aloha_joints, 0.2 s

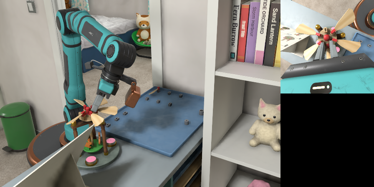R joints 29 10 88 -27 96 -63, 580 -400 992, -42 -28 -87, -56 83 0, 17. Camera 1266 -1148 1494, -49 76 -42, 85 52 -6
[0.504, 0.171, 1.535, -0.465, 1.677, -1.094, 0.15]

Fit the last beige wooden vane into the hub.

[0.494, 0.166, 1.503, -0.454, 1.736, -1.063, 0.12]
